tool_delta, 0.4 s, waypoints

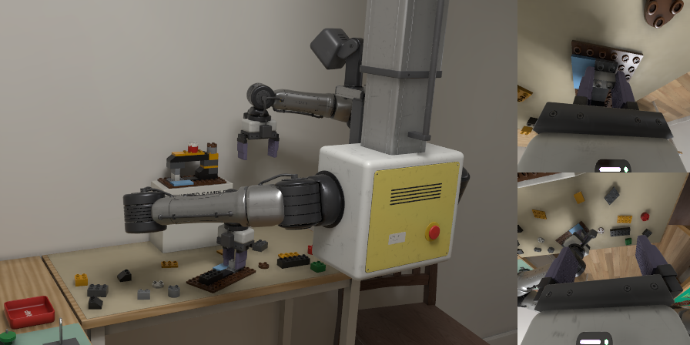R 18 424 1919, 0 100 0, 85 0 52, 94. L -34 703 1747, 0 100 0, 81 0 -58, 30. Base. Camera 734, 1 24 97, 100 -5 0

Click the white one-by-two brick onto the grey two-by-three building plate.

R500500500 L500500501500500500513 B500500500
